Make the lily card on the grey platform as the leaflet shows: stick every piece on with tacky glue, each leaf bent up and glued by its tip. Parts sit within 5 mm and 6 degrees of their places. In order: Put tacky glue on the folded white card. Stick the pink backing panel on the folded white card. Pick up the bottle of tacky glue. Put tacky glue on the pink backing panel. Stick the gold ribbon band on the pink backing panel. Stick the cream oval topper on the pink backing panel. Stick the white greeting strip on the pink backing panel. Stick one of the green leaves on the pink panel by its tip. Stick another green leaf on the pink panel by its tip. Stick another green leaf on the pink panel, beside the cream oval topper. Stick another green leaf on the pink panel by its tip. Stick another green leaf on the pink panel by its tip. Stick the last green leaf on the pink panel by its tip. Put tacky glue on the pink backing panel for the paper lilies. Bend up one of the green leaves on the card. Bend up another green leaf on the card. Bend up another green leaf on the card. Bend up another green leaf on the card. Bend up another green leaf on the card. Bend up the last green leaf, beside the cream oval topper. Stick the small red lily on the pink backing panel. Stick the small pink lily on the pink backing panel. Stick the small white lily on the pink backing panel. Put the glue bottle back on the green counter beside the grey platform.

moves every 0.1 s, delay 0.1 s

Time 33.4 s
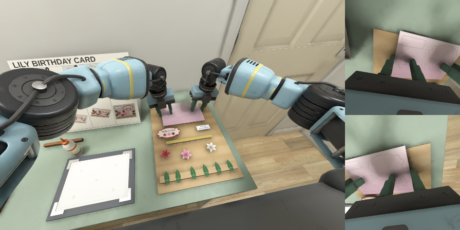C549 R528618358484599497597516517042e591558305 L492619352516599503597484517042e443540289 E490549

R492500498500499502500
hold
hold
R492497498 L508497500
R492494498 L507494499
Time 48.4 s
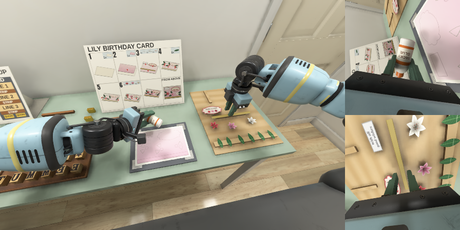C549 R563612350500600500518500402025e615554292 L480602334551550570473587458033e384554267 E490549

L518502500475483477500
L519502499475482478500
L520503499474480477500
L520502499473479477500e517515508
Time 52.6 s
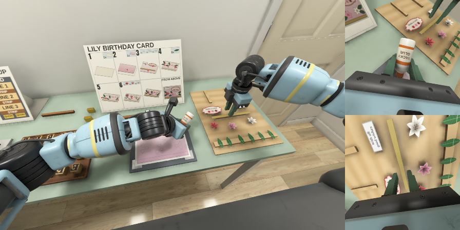C549 R563611349500600500518500402025e615554292 L516613329553567552570500429033e413579275 E490549

L506508490
L500506500
hold
L500497499
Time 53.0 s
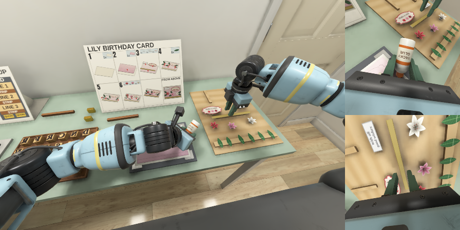C549 R563611349500600500518500402025e615554292 L518615324553567552570500429033e414581275 E490549

L501493496
L501494492e499496501
L501498489
L501504492
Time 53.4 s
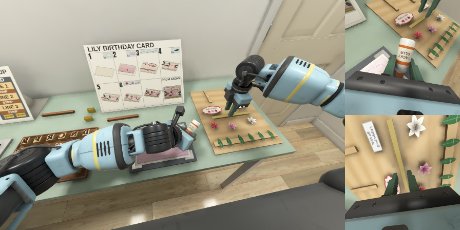C549 R563612350500600500518500402025e615554292 L518613322553567552570500429033e414581275 E490549

L501508496
hold
hold
L500497499
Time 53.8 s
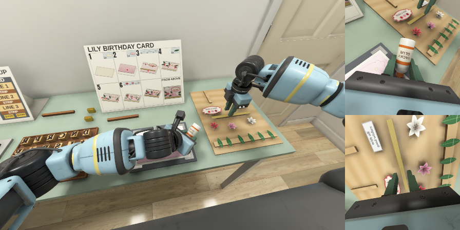C549 R563612350500600500518500402025e615554292 L519615320553567552570500429033e414582274 E490549

L500493496
L500494486
L500498478
L500504483
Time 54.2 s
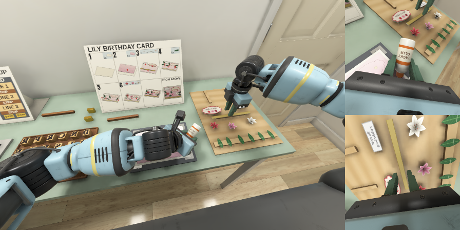C549 R563612350500600500518500402025e615554292 L519614316553567552570500429033e413583273 E490549

L500508494
L500506500
hold
L499497500
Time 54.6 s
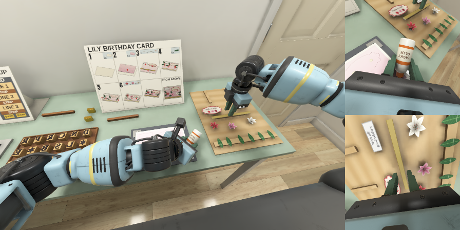C549 R563612350500600500518500402025e615554292 L519615313553567552570500429033e413585272 E490549

L495493499
L482493497e482492497
L469497495e469492491
L463499494e465493485
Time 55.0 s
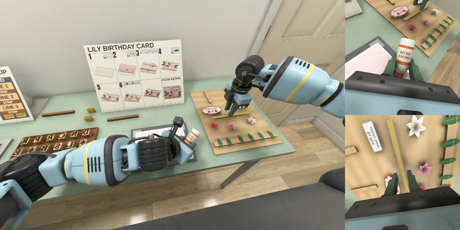C549 R563612350500600500518500402025e615554292 L513613312553567552570500429033e405582270 E490549

L466501494e467494484
L479504496e481498489
L493508499
L500506500
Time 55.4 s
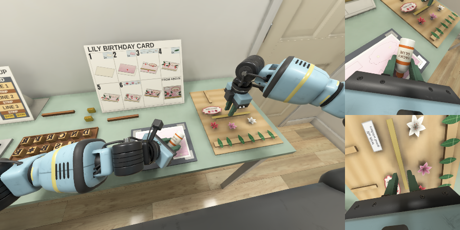C549 R563611349500600500518500402025e615554292 L501614310553567552570500429033e396581265 E490549

L501501500
L500496501
L497492504
L488494512
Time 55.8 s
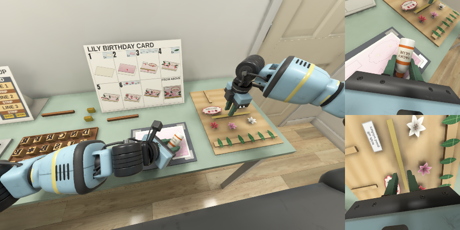C549 R563611350500600500518500402025e615554292 L501614310553567552570500429033e396580266 E490549

L481498518
L485504513
L495507505
L500506500
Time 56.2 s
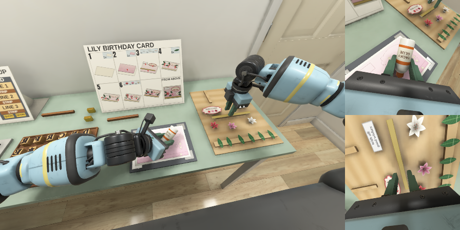C549 R563611350500600500518500402025e615554292 L495615316553567552570500429033e392578264 E490549

L501501500
L500496501
L501492504
L503494513
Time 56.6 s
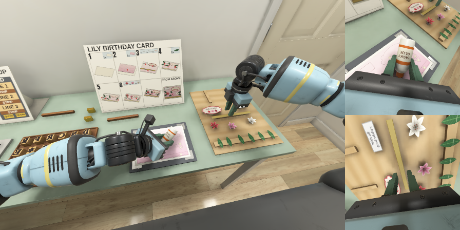C549 R563611350500600500518500402025e615554292 L495614316553567552570500429033e392578264 E490549

L505498520
L504504514
L502507504e503500501
L500505500
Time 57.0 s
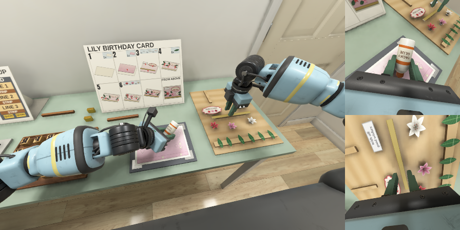C549 R563611349500600500518500402025e615554292 L497615322553567552570500429033e395577267 E490549

L499501500
L498497501
L496492504
L488493513
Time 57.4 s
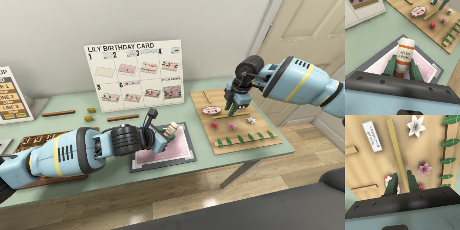C549 R563612350500600500518500402025e615554292 L497615322553567552570500429033e394576267 E490549

L480497523
L476499527
L477500526
L486504515
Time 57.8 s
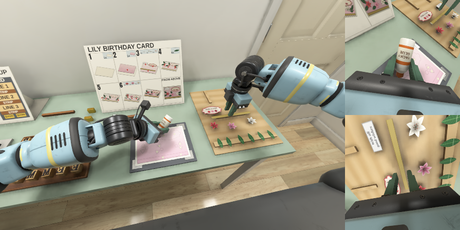C549 R563612350500600500518500402025e615554292 L488613332553567552570500429033e390571266 E490549

L495507505
L500506500
hold
hold
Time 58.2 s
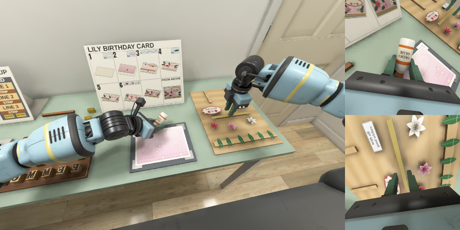C549 R563612350500600500518500402025e615554292 L486616335553567552570500429033e390572266 E490549

hold
L499495500
L496492499
L487494497e489491495
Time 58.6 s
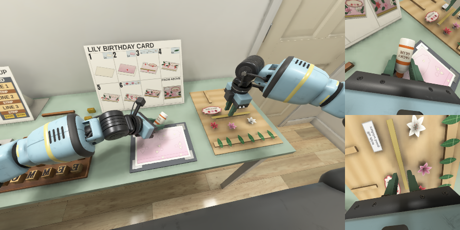C549 R563612350500600500518500402025e615554292 L485614335553567552570500429033e389571266 E490549

L480498496
L485504498
L495508499
L501506500
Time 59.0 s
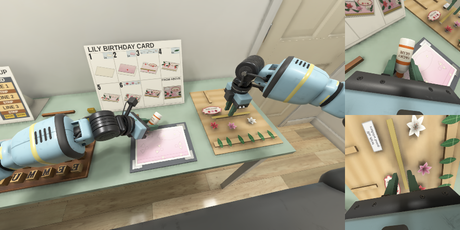C549 R563612350500600500518500402025e615554292 L479615334553567552570500429033e385570263 E490549

L501501500
L500496498
L500492494
L503494477
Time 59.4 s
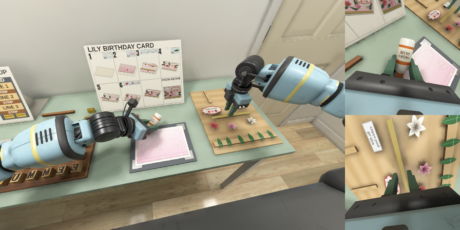C549 R563612350500600500518500402025e615554292 L479614332553567552570500429033e385570262 E490549

L504499463
L502504473
L501507491
L501506499
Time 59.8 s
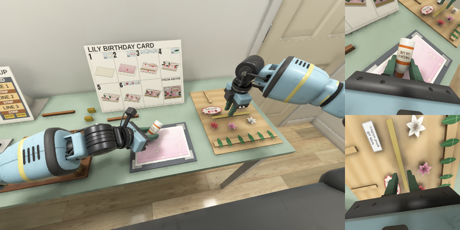C549 R563612350500600500518500402025e615554292 L480615322553567552570500429033e382573258 E490549

hold
L500496499
L500492496
L501494489
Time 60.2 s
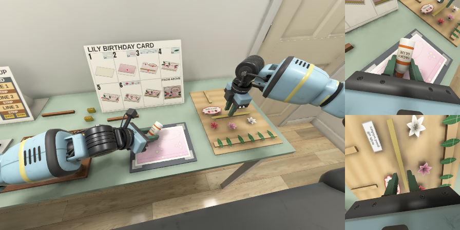C549 R563612350500600500518500402025e615554292 L481614321553567552570500429033e382573258 E490549

L501499483e496500496
L501504487
L500507496
L500506500
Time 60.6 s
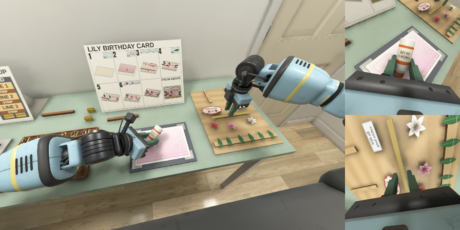C549 R563611350500600500518500402025e615554292 L481615316553567552570500429033e381573256 E490549

L501501500
L501496498
L502492495
L506494482
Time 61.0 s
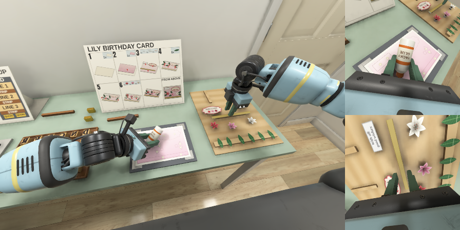C549 R563611350500600500518500402025e615554292 L481614315553567552570500429033e381573256 E490549

L509499471
L507505478
L503507492
L501506499
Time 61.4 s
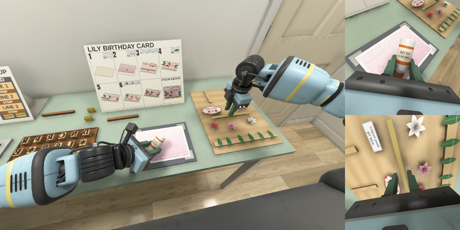C549 R563611350500600500518500402025e615554292 L484615307553567552570500429033e381577254 E490549

hold
hold
R500503500 L499495500
R500507500 L498490500
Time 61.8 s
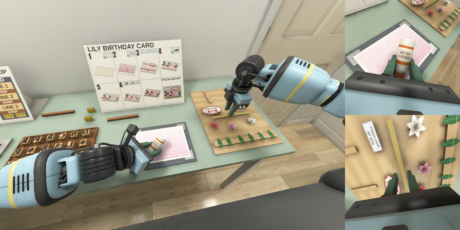C549 R563612350500600500518500402025e615554292 L484615307553567552570500429033e381577254 E490549

R500511500 L490485501499498500500
R500513500500499500500 L480481501499495501500
R500511499 L466483502499492501500e480481485
R500507499 L455487502499490501500e474479475
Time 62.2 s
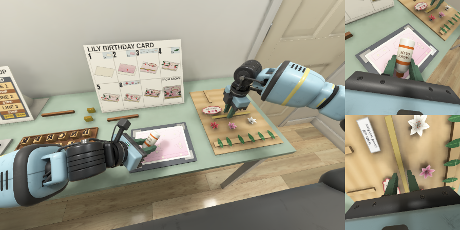C549 R563617349500600500519500402025e615556292 L475608307548568555575500434033e375571251 E490549

R500503500 L450488502499488500500e473481469
L449489503500488500500e476482467
L450489503500489501500
L452489503500489501500
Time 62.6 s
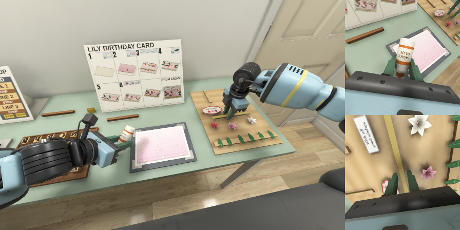C549 R563618350500600500519500402025e615556292 L453603309538569562586500448033e364563236 E490549

L451489503500488500500
L449489502501488499500
L449489502502488499500
L453490503502489500500
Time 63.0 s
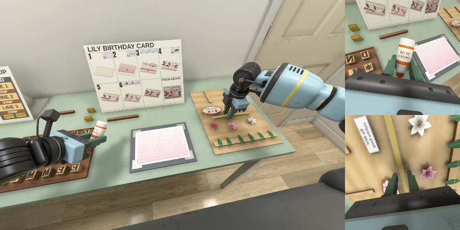C549 R563618350500600500519500402025e615556292 L430598310526568569594500465033e358555220 E490549

L464492503501492500500
L477495502500494500500
L489498501
L497499500
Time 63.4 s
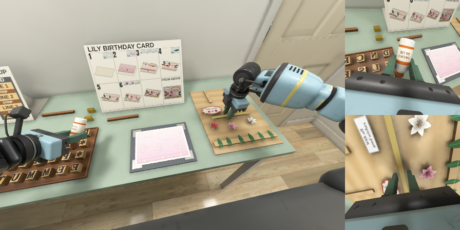C549 R563618350500600500519500402025e615556292 L419596311520567571596500473033e357552214 E490549

L500499500501500500500
hold
hold
R500500500500500500497
